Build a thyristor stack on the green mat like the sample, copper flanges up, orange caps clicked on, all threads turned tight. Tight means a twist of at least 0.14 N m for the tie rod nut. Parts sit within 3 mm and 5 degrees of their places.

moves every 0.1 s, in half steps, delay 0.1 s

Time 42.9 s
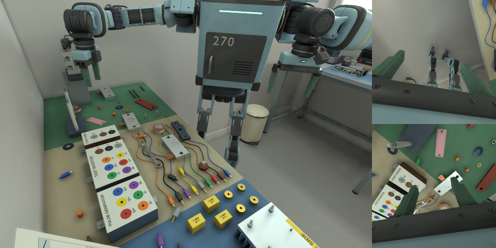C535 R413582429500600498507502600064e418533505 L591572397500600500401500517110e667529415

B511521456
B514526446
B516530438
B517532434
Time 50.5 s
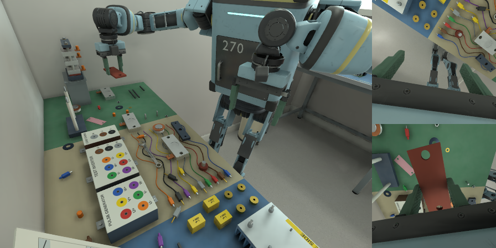C535 R422582456500600499575501566049e449541531 L547572358499600500422499562110e624529339

B540486499
B527490499
B511496500
hold
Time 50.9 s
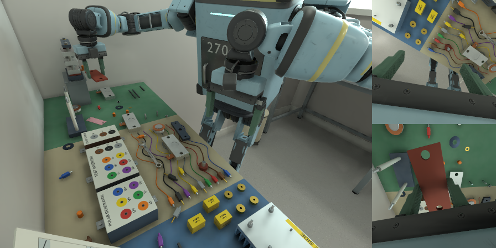C535 R407583447500600499576500566049e433541521 L532572349500600501422500563110e608529329

hold
hold
hold
hold
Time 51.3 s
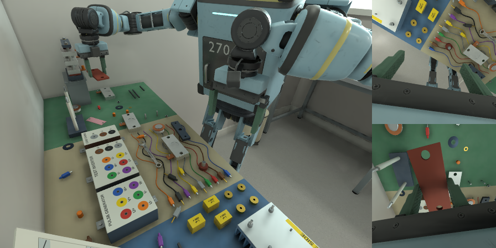C535 R409582449500600498575501566049e433541521 L534572350499600500422499563110e608529329

hold
hold
hold
hold
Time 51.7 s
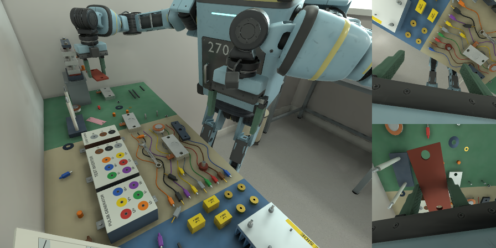C535 R409582448500600499575501566049e433541521 L534572350499600500422499563110e608529329

R489504485500504500500
R478508471500508500500
R465514454500510500500
R453518441500514500500
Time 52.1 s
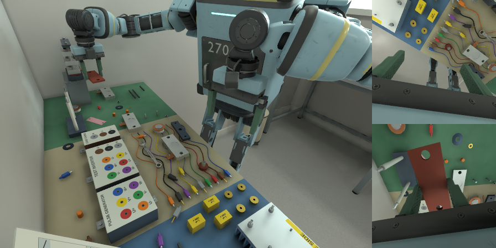C535 R405584444500600499578501562049e432544517 L533572350500600500422499563110e608529328

R450518436502516500500
R455516443502514502500
R464512456500510502500
R477508473500508502500
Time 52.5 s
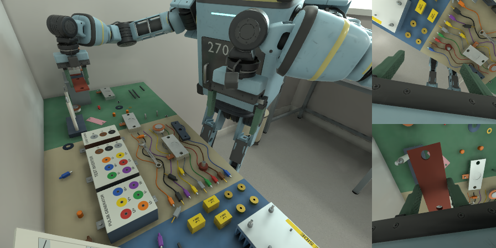C535 R395588431500600499584500554049e430550500 L533572350500600500422500563110e608529328

R488504487
hold
hold
hold
hold
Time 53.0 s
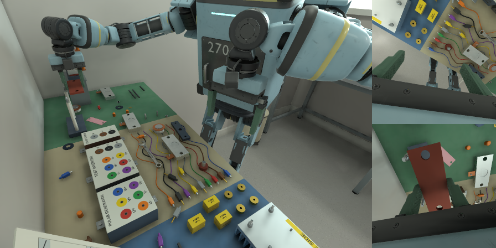C535 R393588429500600499586501552049e430550495 L533572350500600500422499563110e608529328

R488502491
R475504484
R468504479
R466504478
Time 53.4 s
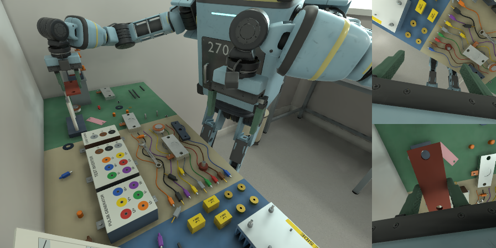C535 R389589427500600499586500552049e430550492 L533572350500600500422499563110e608529328

R473504482
R482504488
R491510496
R498520500
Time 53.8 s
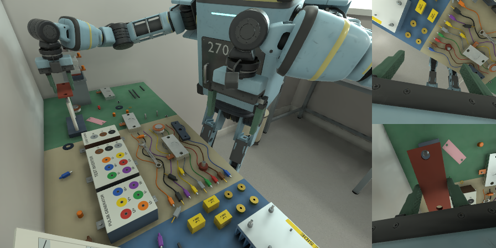C535 R384590423500600499586500552049e429549485 L533572350500600500422499563110e608529328

R502528500498500500500
R502530500
R500520502
R500510500
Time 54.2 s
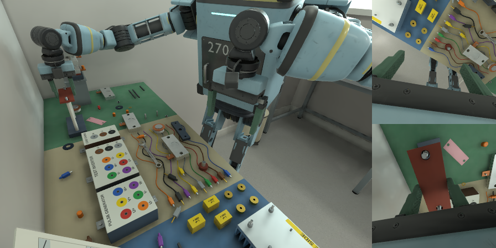C535 R384596423500600498586501552049e430551485 L533572350500600500422499563110e608529328

R498504500
R498502498
R497502497
R497500497
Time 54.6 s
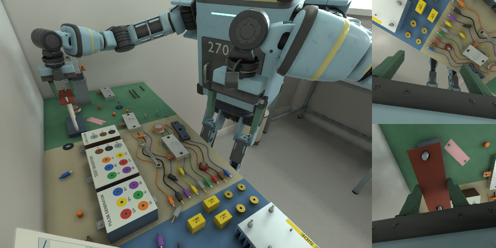C535 R384597423500600498586501552049e430552485 L533572350500600500422499563110e608529328

R498500500
R500500500
hold
R502500500
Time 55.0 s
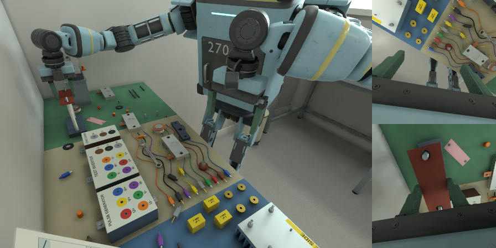C535 R384597423500600498586501552049e430552485 L533572350500600500422499563110e608529328

R502500500
hold
hold
R500514502
R500530500
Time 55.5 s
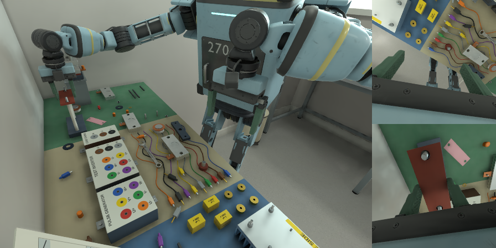C535 R384598423500600498586501552049e430552485 L533572350500600500422499563110e608529328

R500546500
R500558500e507514497
R500564500e507516495
R502566500e509520494
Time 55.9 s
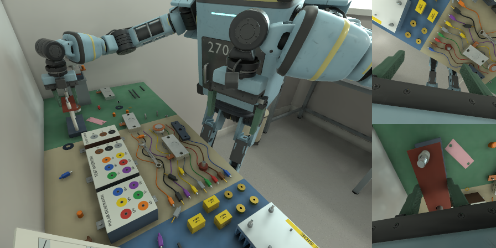C535 R384607423500600499586501552049e432555485 L533572350500600500422499563110e608529329

R502568500e510524490
R500564500e511522488
R500560500e509520486
R498550500
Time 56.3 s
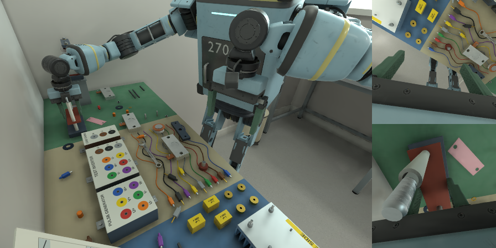C535 R384622423500600499586500552049e434560482 L533572350500600500422499563110e608529329

R500536500
R500518500
R500506500
hold
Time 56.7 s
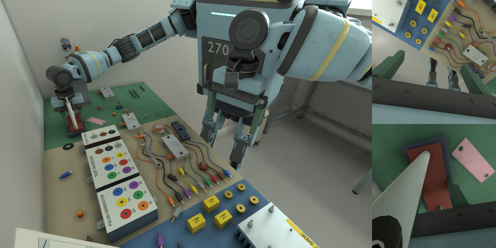C535 R384630423500600499586501552049e435562480 L533572350499600500422499563110e608529329

hold
hold
R502504500500500500511
hold
hold
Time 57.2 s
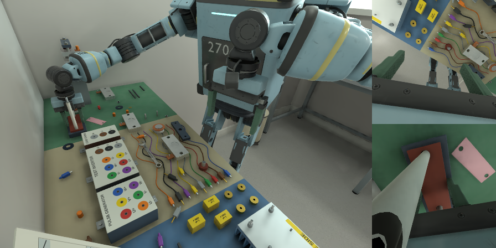C535 R384630423500600499586501552051e435562480 L533572350500600500422499563110e608529329

R502504500
hold
hold
R502482500
R502456500
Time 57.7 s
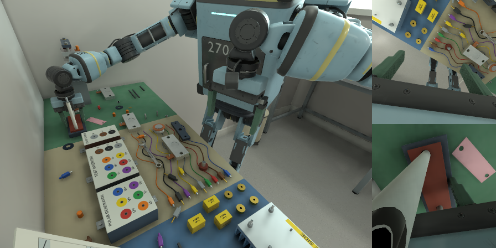C535 R384630423500600499585501552060e435562480 L533572350500600500422499563110e608529329

R498424500
R500406502500500500510
R505402507
R512406513
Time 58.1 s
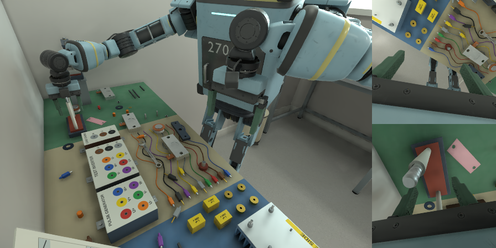C535 R384612423499600499585501552070e433558484 L533572350499600500422499563110e608529329

R521426527500500498500e488474545
R530450541
R542478560
R554500573
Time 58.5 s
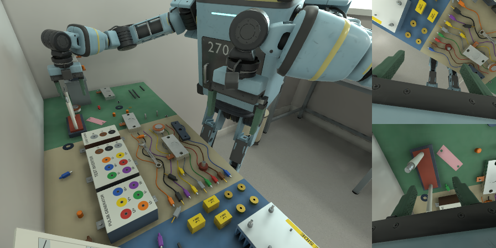C535 R390598430500600499585501552070e431553494 L533572350500600500422499563110e608529329

R559516580
R559528580
R554532581500498498500
R550532584
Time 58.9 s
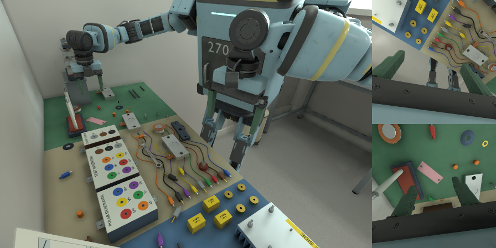C535 R402602447499600499585501552070e434550516 L533572350499600500422499563110e608529329

R538534590
R523536593
R502534595
R484534595
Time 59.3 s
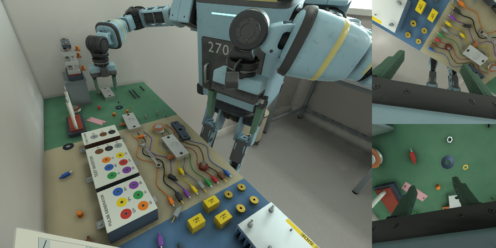C535 R409609467500600499585501553070e438535534 L533572350499600500422499563110e608529329

R466532593
R456530589
R453530588
R453530586500498500500
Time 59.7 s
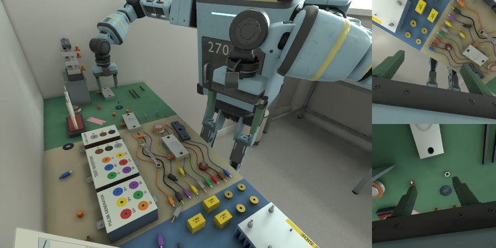C535 R402616487500600499585500553070e441520539 L533572350499600500422499563110e608529329

R453528584
R457526577
R467522560
R479516541
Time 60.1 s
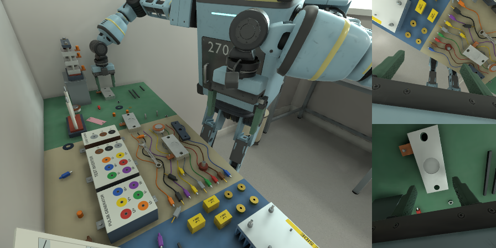C535 R392622504500600499584501554070e441518539 L533572350499600500422499563110e608529329

R490508520
hold
hold
R500514498
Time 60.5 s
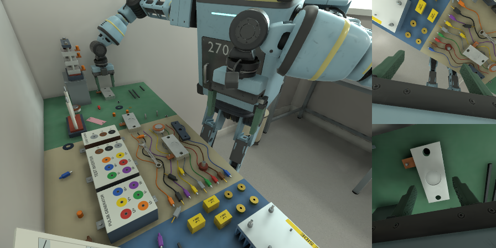C535 R390624508500600499584500554070e441520539 L533572350499600500422499563110e608529329

R498532498
R498544500502500502500
R500542500
R500532500
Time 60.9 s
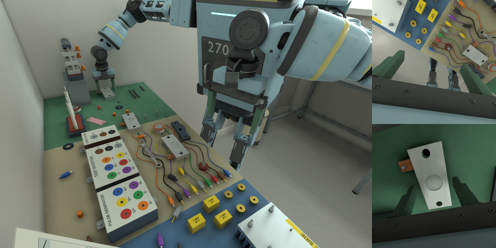C535 R390631508499600500584501554070e441525539 L533572350500600500422499563110e608529329

R500520500
hold
hold
R500500500500500500460
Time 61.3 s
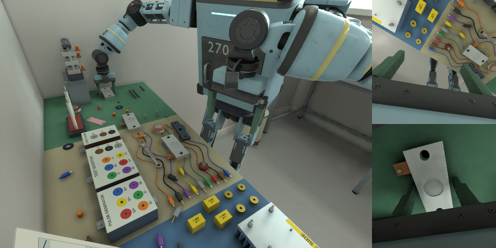C535 R390635508499600500584501554070e440529538 L533572350499600500422499563110e608529328

R500500500500500500460
R500500500500500500460
R500500500500500500490
R500500500500500500490
R500500500500500500490
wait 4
R501488496500494500500
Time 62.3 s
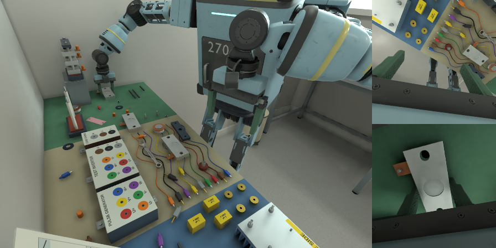C535 R390635508499600500584501554056e440529538 L533572350500600500422499563110e608529329

R504474493500486500500
R507462485500476500500
R513458476500468500500
R516460471500464500500
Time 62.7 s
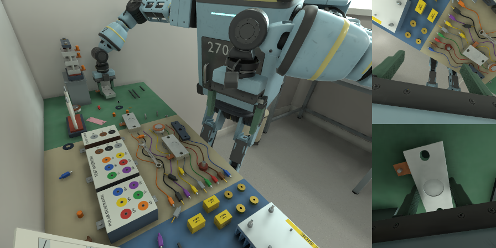C535 R391630506499600500578501562056e441525539 L533572350500600500422500563110e608529329

R517464469500462500500
R517468467500462500500
R519468467500462500500
R520468465500462500500
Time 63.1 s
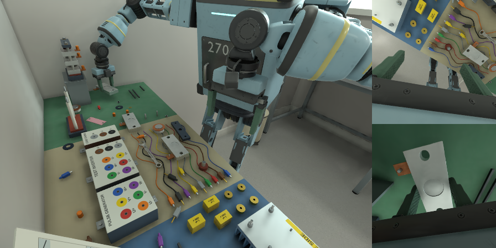C535 R394623499499600499558501582056e441520539 L533572350500600500422499563110e608529329

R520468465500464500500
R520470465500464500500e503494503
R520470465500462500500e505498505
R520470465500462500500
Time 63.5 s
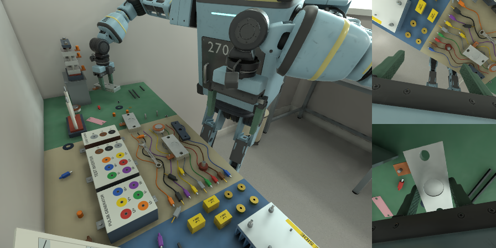C535 R399616492499600499532501595056e442517539 L533572350500600500422499563110e608529329

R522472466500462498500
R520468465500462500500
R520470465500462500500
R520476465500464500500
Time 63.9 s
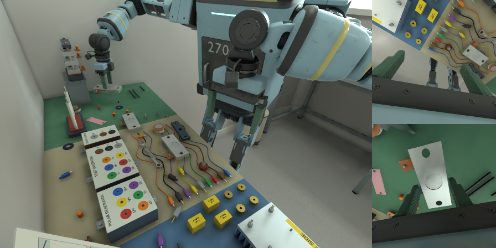C535 R403610484499600499503501600056e442516540 L533572350499600500422499563110e608529329

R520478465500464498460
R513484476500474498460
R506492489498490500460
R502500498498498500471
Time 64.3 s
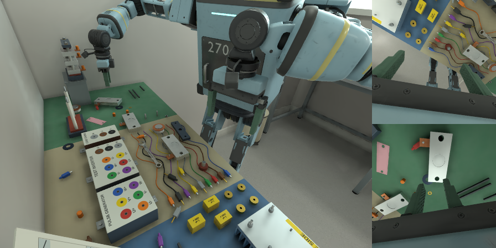C535 R407605478499600499478500597029e441518539 L533572350500600500422499563110e608529329

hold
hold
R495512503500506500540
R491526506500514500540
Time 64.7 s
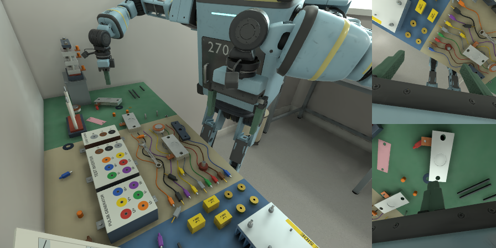C535 R407604477499600499477501597000e442517539 L533572350500600500422499563110e608529329

R486542509500522500540
R481552512500528500540
R481554512500530500538
R481550510500528500500
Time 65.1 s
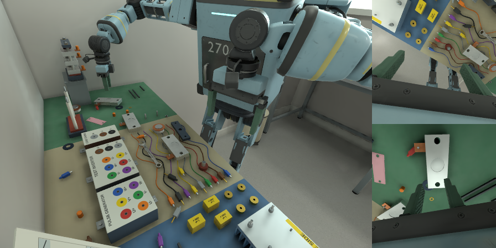C535 R404613479499600499492501600047e440523538 L533572350500600500422499563110e608529328

R486538507500520500500
R492526507500514500500
R497512503
hold
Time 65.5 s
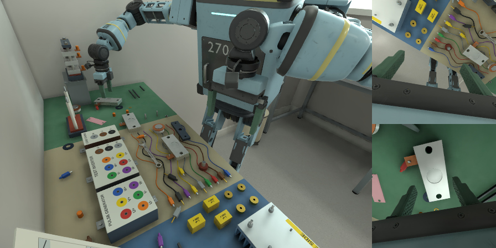C535 R401622481500600499508501600070e440529537 L533572350500600500422499563110e608529328

hold
R496516501495500495500
R495532503491500492500
R498544502491500494500
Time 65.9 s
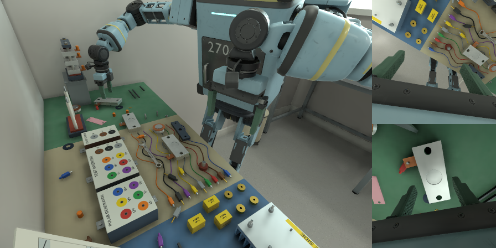C535 R401623481501600497509503600070e440530537 L534572350499600500422499563110e608529329

R500544498495500497500
R503534497
R502520498
R500510500
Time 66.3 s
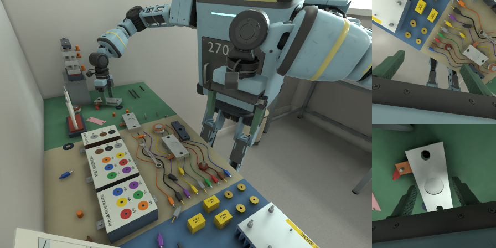C535 R401632481504600493509507599070e440536536 L533572350500600500422499563110e608529328

hold
R500500500
R500498500500500500460
R500498500500500500460
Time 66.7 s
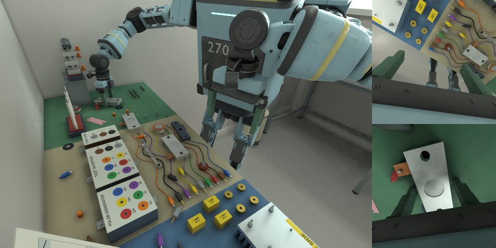C535 R401633481504600493509507599070e440537535 L533572350500600500422499563110e608529328

R500500500500500500460
R500500500500500500460
R500500500500500500490
R500500500500500500490
R500500500500500500490
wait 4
R500484498500496500500
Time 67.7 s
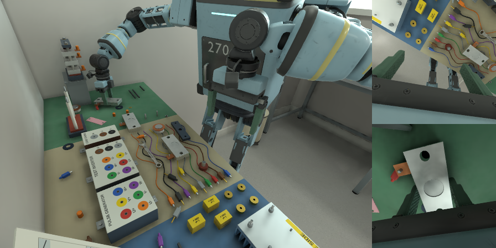C535 R401633481504600493509507599056e440537535 L533572350500600500422499563110e608529328

R499466496500490500500
R498456491500480500500
R498458489502468500500
R497460485502464502500
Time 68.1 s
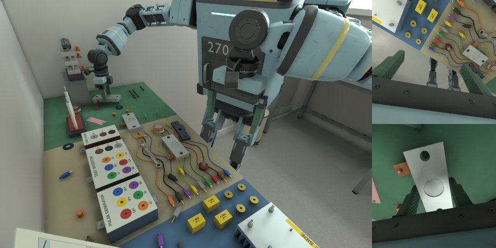C535 R401627480505600494498506600056e439534536 L533572350499600500422499563110e608529329

R496464481500464502500
R497468477500464500500
R495470474500464500500
R495470474502464502500
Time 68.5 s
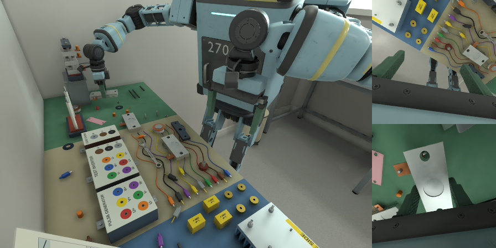C535 R400619476505600496470505595056e439534535 L533572350500600500422499563110e608529328

R496470472502462502500
R496474471500462502500
R494474472500464502500
R494474470500464500500
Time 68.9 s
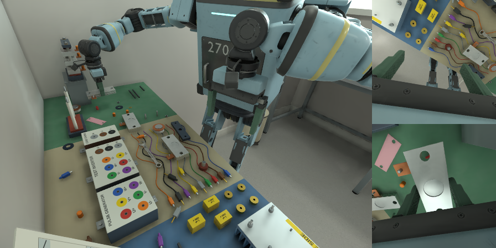C535 R399614470504600498444504583056e438537533 L533572350500600500422499563110e608529329

R494476470500464500500
R496476469500464502500
R495474468500462502500
R495474468500462502500
